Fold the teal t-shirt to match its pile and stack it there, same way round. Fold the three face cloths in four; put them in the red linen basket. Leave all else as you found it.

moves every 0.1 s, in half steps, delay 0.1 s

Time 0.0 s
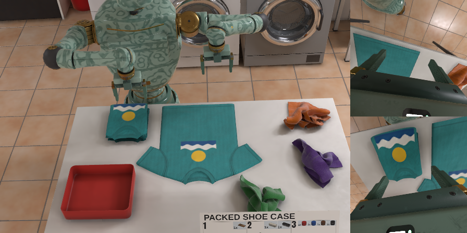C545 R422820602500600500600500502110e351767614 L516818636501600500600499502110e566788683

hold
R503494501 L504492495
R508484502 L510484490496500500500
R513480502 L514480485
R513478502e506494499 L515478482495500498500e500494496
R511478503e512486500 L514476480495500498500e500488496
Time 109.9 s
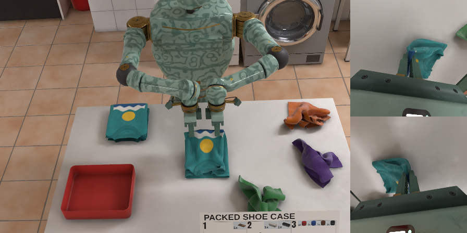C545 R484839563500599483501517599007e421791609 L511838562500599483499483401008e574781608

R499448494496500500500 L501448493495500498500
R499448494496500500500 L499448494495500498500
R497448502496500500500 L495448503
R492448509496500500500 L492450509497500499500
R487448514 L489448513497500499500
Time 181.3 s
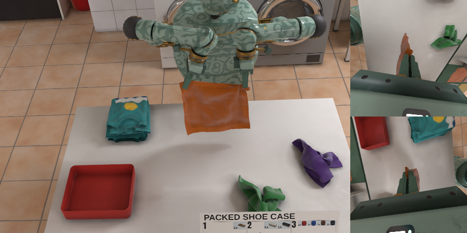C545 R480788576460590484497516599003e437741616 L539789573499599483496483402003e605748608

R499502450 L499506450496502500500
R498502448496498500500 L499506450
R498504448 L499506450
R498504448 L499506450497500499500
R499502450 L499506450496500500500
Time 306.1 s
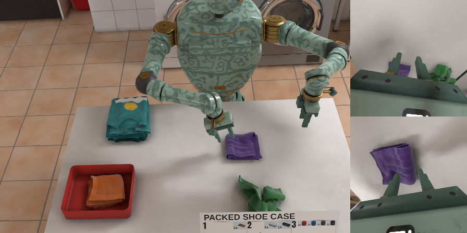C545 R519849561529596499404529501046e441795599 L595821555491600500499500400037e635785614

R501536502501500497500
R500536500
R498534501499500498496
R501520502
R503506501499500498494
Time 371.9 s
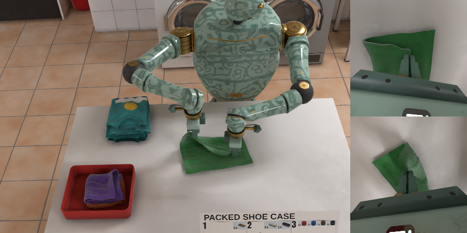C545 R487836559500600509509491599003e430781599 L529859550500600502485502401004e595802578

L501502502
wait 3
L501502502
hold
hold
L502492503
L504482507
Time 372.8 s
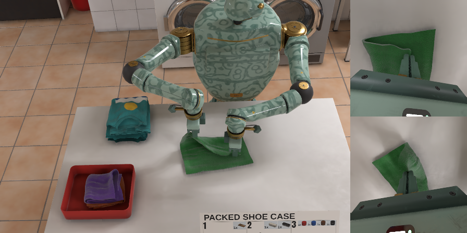C545 R487836559500600509509491599003e430781599 L529859550500600503485503401003e594802578

L503478510
L502476508
L502476508
L503478505
L502486503
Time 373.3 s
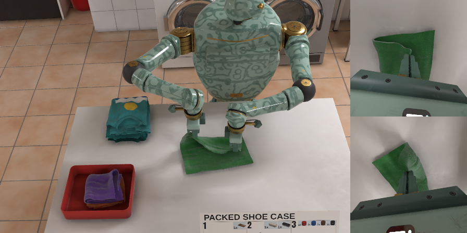C545 R487836559500600509509491599003e430781599 L529853552500600502485502401003e596799578

hold
hold
hold
R499498503 L502490508500498500500
R497496502500498500500 L506480515498494501500
R497494502 L507476517498494501500
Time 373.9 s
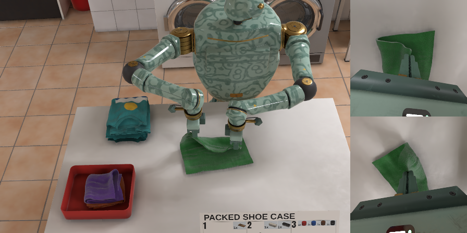C545 R487836559500600509508491599003e430781599 L530850554500600502487502401003e598796577

R498494504498498501500 L506476515500494500500
R497496502497496499500 L506476515499492498500
R497496502 L506476515497492499500
R495496503500498500500 L505476518498494501500
R495496503498496501500 L506476515500494500500
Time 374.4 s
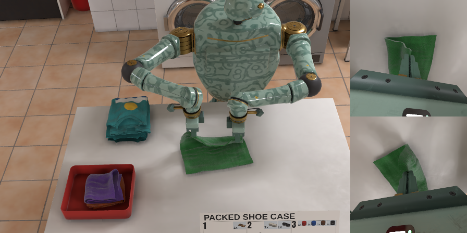C545 R486835559501600508506492600003e429780600 L531844557500600500493500400003e600792577

R496496505498494501500 L509478516500490500500
R496496505500490500500 L508480518500488500500
R497496502500488500500 L510480517500488500500
R497496502498488501500 L510480517502488499500
R495494503497488499500 L510480517502488499500
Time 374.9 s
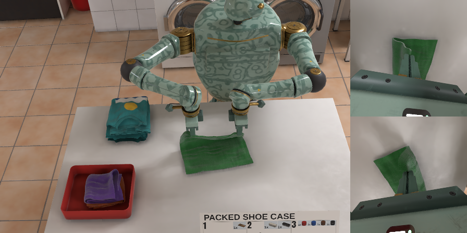C545 R485834560500600507498493600003e428780601 L534839561500600500502500400003e604787577

R495494503499488498500 L511478519500488500500
R495496503500488500500 L511478519500488500500
R495496503498490501500 L511482515502490499500
R495496503498494501500 L508488509501494497500
hold
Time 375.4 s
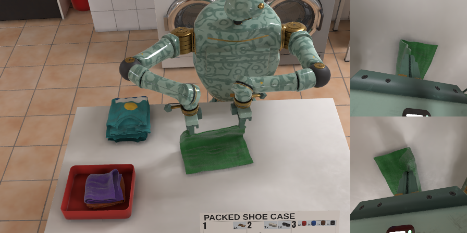C545 R484833560500600505488495599003e427779602 L536834566499600500512500401003e607781578

hold
hold
R499506489502500503500 L504504491502500499500
R499510478504500502500 L503510480503500501500
R499514473505502502500 L504512475504500500500
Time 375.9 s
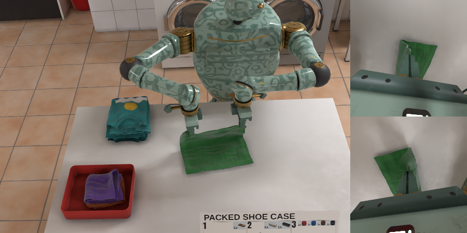C545 R484833559500600507487493599003e428779602 L536834565499600501513501401003e607781578

R497514474505502502500 L504512475
R498512476504500502500 L505512476502500499500
R500512475505500504500 L505512476503500498500
R500512475505500504500 L507512475503500498500
R497514474504500502500 L504512475504500500500
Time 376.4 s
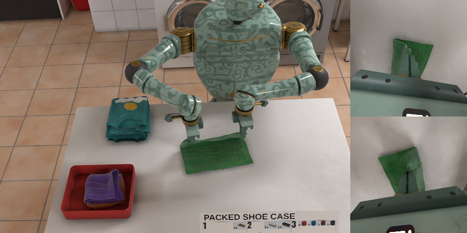C545 R484837551499599512487488598003e434780596 L537838557499600505513505401003e606785577

R497514474505500502500 L504512475
R497514474506502503500 L505512476502500499500
R498516476505502504500 L506516478503500498500
R497518479504500502500 L504518479
R495518480504500502500 L503518480503502498500
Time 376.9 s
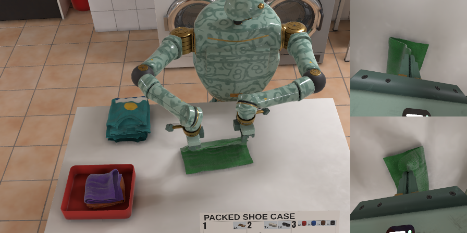C545 R484841545499599517487483598003e440781593 L537841551498600508513508401003e604788577

R495518480505500504500 L504520479504502500500
R497520479505500504500 L505520481
R497520479504502502500 L505520481502500499500
R494520478504502502500 L503520480503500498500
R494520478506500503500 L503520480503500498500
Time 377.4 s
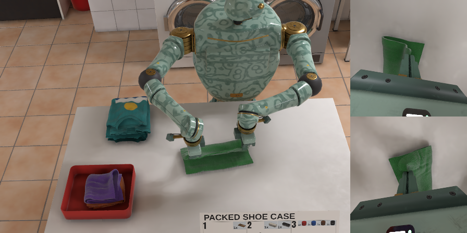C545 R484846539498598522487478597003e446784589 L537846546498599511513511401003e601792577

R497520479 L504520479504500500500
R498518480504500502500 L505518481
R495510487 L504512491
L503504498
R496500500
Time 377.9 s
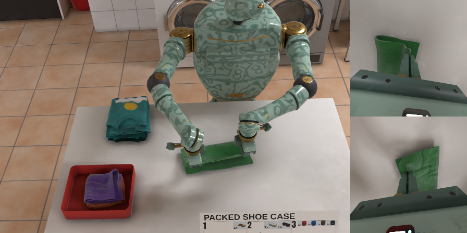C545 R484850535498597526487474596003e455787586 L537850542497599514513514402003e597795577

hold
R496502500 L504502500
R499510498502500503500 L510508497
R503518494 L513516495502500499500
R505522493502502503500 L515522494503500498500
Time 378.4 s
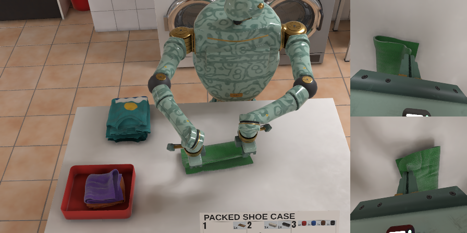C545 R484852534498596527487473595003e456787585 L538851541497599513513514402003e597795577

R505522493502502503500 L516522491
R505522493504500502500 L514520492
R503520494 L515520494
R501514497 L512514498502500499500
R497506499
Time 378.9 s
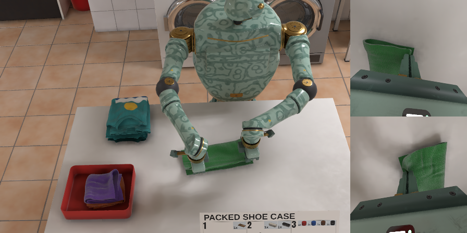C545 R487857532497596529487471595003e463791583 L540857539497599515513515402003e597799578

L504500500
hold
R496500500499500503510 L504500500501502497510
R495496496499500503507 L505498497501502497507
R499492494501502502515 L503494494499500498508
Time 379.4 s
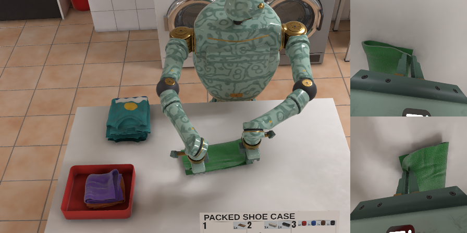C545 R486857532497596529487471595012e463792583 L541857539498599516513516402013e597799578

R502488492 L502492492
R502486492500500500503 L501490493500500500505
R505478497 L501482497
R504468502498500501503 L501472502500500500503
R505460504 L500466504
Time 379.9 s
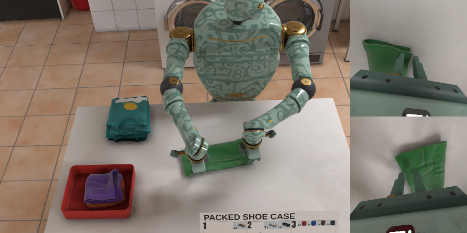C545 R487853530497596529488471595026e467791583 L541854537498599516513516402025e596798578

R504462507500498500500 L501466506
R500474512498486497500 L510472506497502499500
R493484513494474494503 L520478507
R490486515493470492500 L526480509497502499500
R492488514493468492500 L526480509496502500504
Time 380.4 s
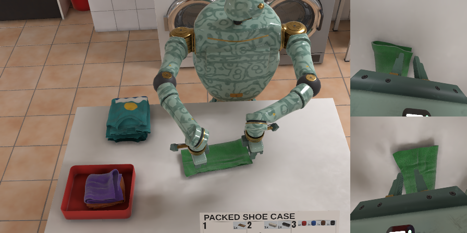C545 R487846532496597525475474593029e461785584 L544846539498599514512514402025e600793577

R493490516493468492500 L526480506496502500500
R493488516492468493504 L525480504495502498500
R490488515492468493500 L525480507
R490490515493470492500 L526480509497502499500
R493490516493470492500 L526480506496502500500
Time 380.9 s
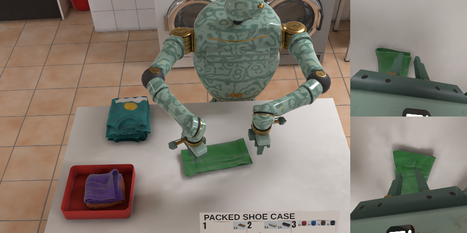C545 R484843536496598517446483583033e450781588 L551841540499600509510509401029e609790578

R493488516493468492503 L526480506496502500503
R493488516493468492500 L525480507496502500500
R492490514493468492500 L525480507496502500500
R491494512494470494500 L526480506
R493498511495470496500 L529482507498500501500
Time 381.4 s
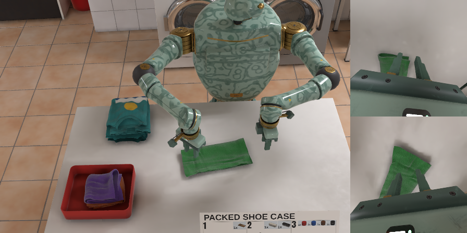C545 R482841540499599510423493563036e441779592 L558836541499600505508505400032e617787579

R494502510497470495500 L530484508497502502500
R493502511496470493503 L530484508498502504500
R493502511494468494500 L529482507
R493502511495468496500 L529482507499500503500
R494502510497470495500 L530482508497502502500
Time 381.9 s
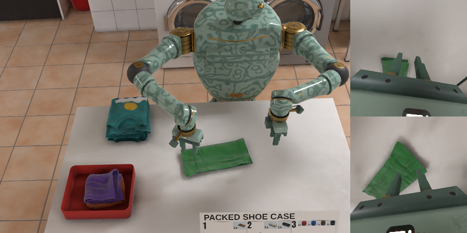C545 R480842543501600506408499538039e435780596 L566831543496600503507503400032e626785582

R494502510497470495500 L530482508497502502503
R493502511494470494500 L527482508498502504500
R493502511494470494503 L527484508
R495502512495468496500 L530484508499500503500
R495502512495468496500 L532484507498500504500
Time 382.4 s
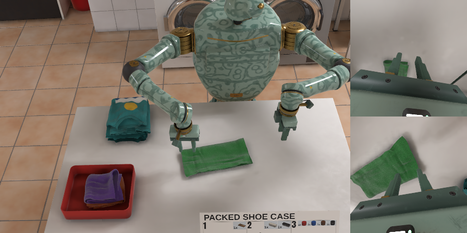C545 R479843545505600503401505510042e430780599 L574827545493600501506501400035e635784586

R493500511497470495500 L530482508
R493500511497472495500 L526484509498502501500
R497500506498482497500 L516490505498502501500
R499500503499494498500
L500498500
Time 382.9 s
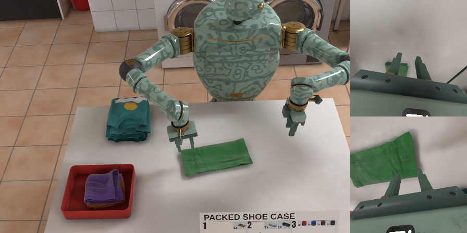C545 R478843548509600501401509486042e427781602 L580823546491600499505499400035e641783590

hold
hold
hold
R499516498500500500503
R497534495
R496540493
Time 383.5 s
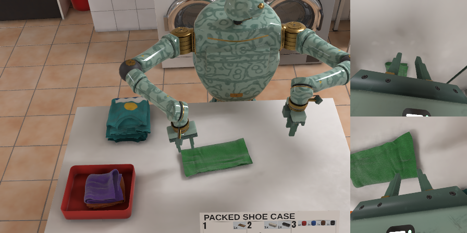C545 R477845547509600501401509486043e427782602 L580823546491600499505499400035e641783590

R494538494
R495538496
R497538495500500500503
R496538493
R497536495500500500496
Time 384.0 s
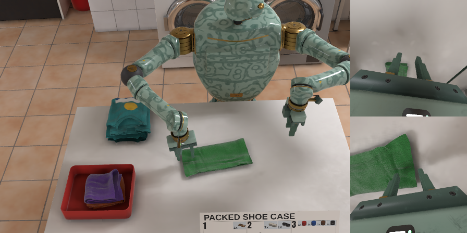C545 R476856545509600502401509486048e428787601 L580823546491600499505499400035e641783590

R499522498
R503506501498500501495
R505500502
R505500502500500500495
R505500502
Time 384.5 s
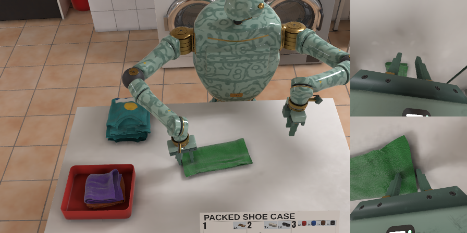C545 R476861545509600501401509486040e428790600 L580823546491600499505499400035e641783590

R504500502500502500494
R504500502
R504500502498500501496
R505500502
R505500502500500500495
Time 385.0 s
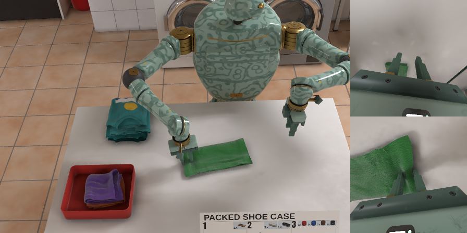C545 R478860545509600501401509487026e429790600 L580823546491600499505499400035e641783590

R505500502
R505500502500500500495
R505500502
R505500502500500500494
R505500502
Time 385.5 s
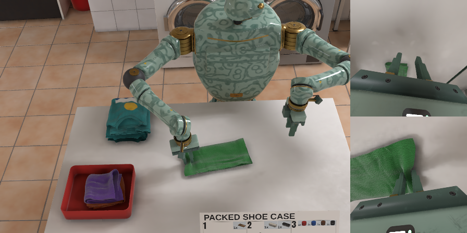C545 R479860545509600501401509487017e429790599 L580823546491600499505499400035e641783590

R505500504500500500496
R505500504
R505502502500500500495
R505502502500500500495
R504502502
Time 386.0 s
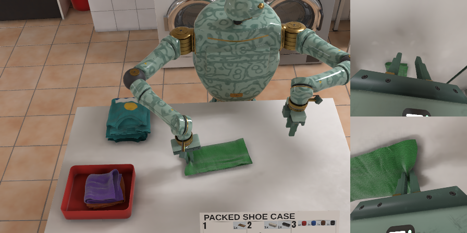C545 R480860545509600501401509487008e430790599 L580823546491600499505499400035e641783590

hold
hold
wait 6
R509488504
R516474505
R519466505
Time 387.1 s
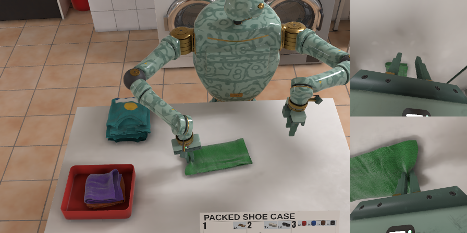C545 R481859545509600501401509487008e430790599 L580823546491600499505499400035e641783590

R516464505
R516464505
R518464504
R524466505501500502500
R527468508
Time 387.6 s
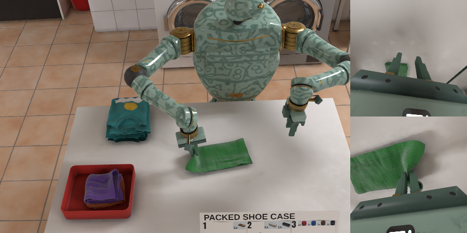C545 R486850546509600501401509487008e432785598 L580823546491600499505499400035e641783590

R532470507500500504500
R532468507
R532468507499500503500
R532470507499500503500
R534476508499500503500
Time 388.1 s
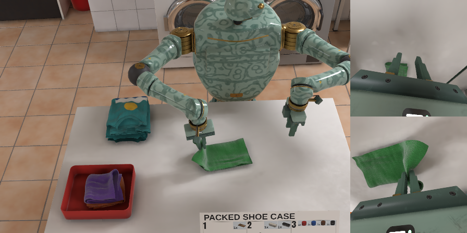C545 R494842548506600501401506487008e437780595 L580823546491600499505499400035e641783589

R534482508500500504500
R536484507500500504500
R536486507500500504500
R534484508498500504500
R532486507498500504500
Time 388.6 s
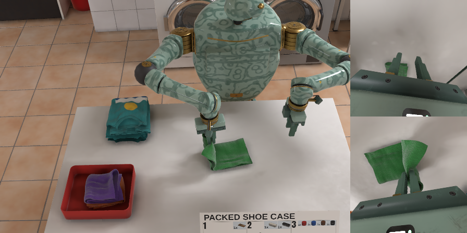C545 R504837549502600501401502487008e444776591 L580823546491600499505499400035e641783589

R521490504
hold
hold
R499500503
hold
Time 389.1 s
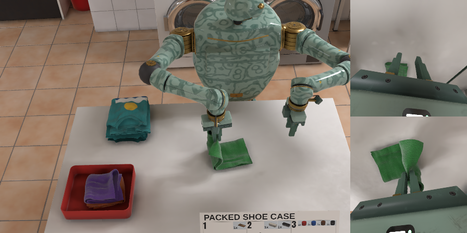C545 R509835550500600500401500487008e448775590 L580823546491600499505499400035e641783589

R509504504499500503500
R524514505499500507500
R534522508500500509500
R540524510498500508500
R540522510498500508500
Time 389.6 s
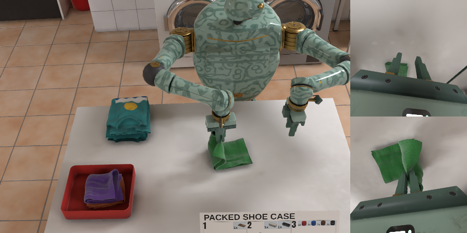C545 R514838551495600500401495487008e455776587 L580823546491600499505499400035e641783590

R538522511498500508500
R535524510499500510500
R532528507499500510500
R528528505498500508500
R526528506498500508500
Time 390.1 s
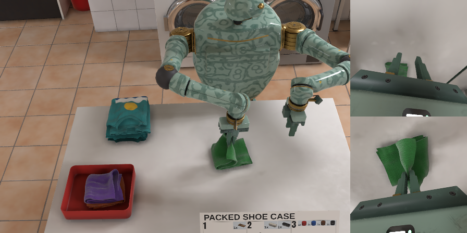C545 R523845553487599498402487487008e466777584 L580823546491600499505499400035e641783589

R526528506498500508500
R526528506498500508500
R525528504498500508500
R526528506499500510500
R522522506499500507510
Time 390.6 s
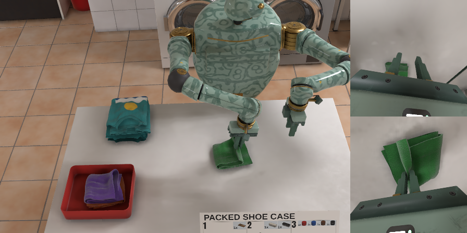C545 R530853554479598497403479487008e477781582 L580823546491600499505499400035e641783589

R514508504
R505496502500500500514
R503490501
R503488501500500500514
R504488502
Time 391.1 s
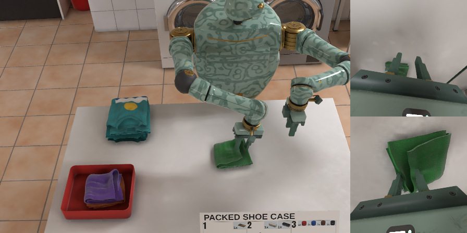C545 R534855554476597497404476487032e482782582 L580823546491600499505499400035e641783589

R504480502501500497500
R505468502501500493500
R506462503500500491504
R506460503500500491500
R510462501501500490510
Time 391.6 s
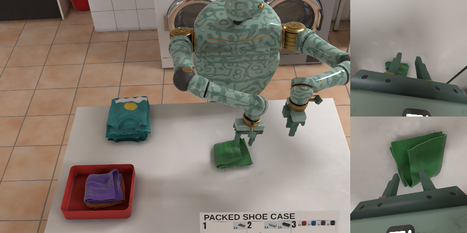C545 R535848554480598497403480487050e481779583 L580823546491600499505499400035e641783590

R514464504503500489500
R512472505503500489500
R505486502
hold
hold
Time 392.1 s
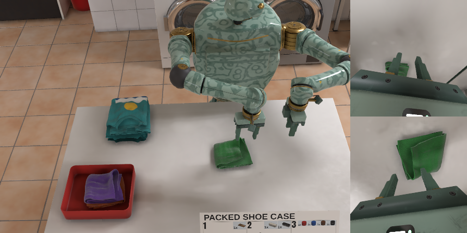C545 R538841555488599498402488487060e478776583 L580823546491600499505499400035e641783590

hold
R496498498500512500500
R492496493500524500500
R491496492499530498500
R492496491499530498500
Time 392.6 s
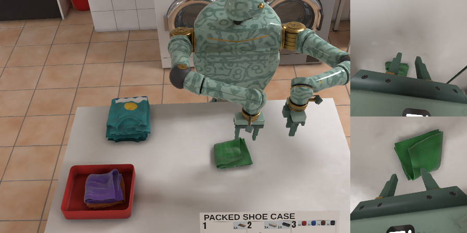C545 R537840553489599500401489501060e477776583 L580823546491600499505499400035e641783590

R492496491502530499500
R491496492502530499497
R490496490499530498500
R490494490499528498500
R491494492499528498500
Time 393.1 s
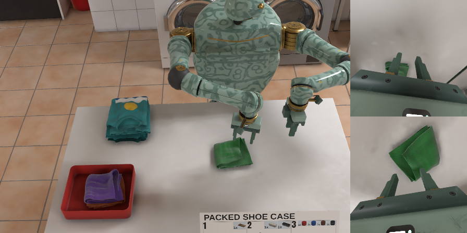C545 R534840551490599503404490527057e476777583 L580823546491600499505499400035e641783590

R492496491499530498500
R492496491502530499500
R491496492502528499500
R491496492499528498500
R492496491499530498500
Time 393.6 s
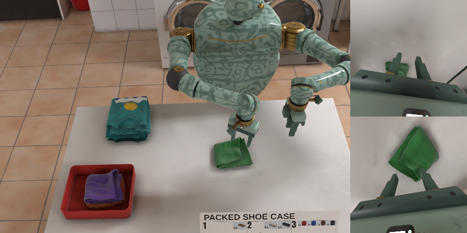C545 R532839548493600506416491554057e474779583 L580823546491600499505499400035e641783590

R492500491500530500500
R490504490503528501497
R490506490504528502497
R491506492502530503500
R491506492501530502500
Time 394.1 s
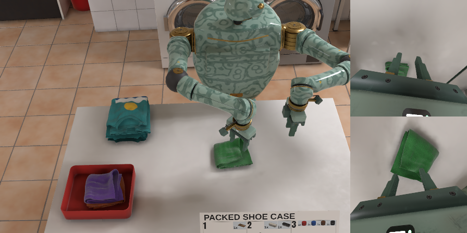C545 R529840545494599509435489575054e474780582 L580823546491600499505499400035e641783590

R490504490501528502500
R488504491501528502500
R491506492503528501500
R490506490503530501500
R490506490502530503500
